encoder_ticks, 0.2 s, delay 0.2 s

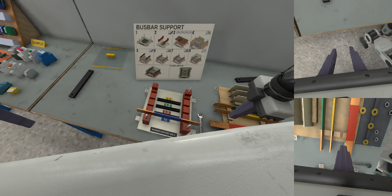R joints 85 104 -87 140 89 -88 -32, 250 -389 77, 0 -1 -100, -92 38 -1, 0. L joints 143 92 -130 128 -83 101 15, 309 390 141, 0 0 -100, -38 -92 0, 41. Torso joints 327. Base. Camera 138 -10 473, 52 -7 -85, -14 -99 0
3014,3231,1053,3639,3056,1052,1689,0,3678,3094,564,3503,1099,3199,2214,41,327,0,0,2048

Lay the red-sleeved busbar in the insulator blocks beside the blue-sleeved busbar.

3006,3260,1046,3638,3050,1066,1656,40,3679,3095,564,3503,1099,3199,2215,41,327,0,0,2048
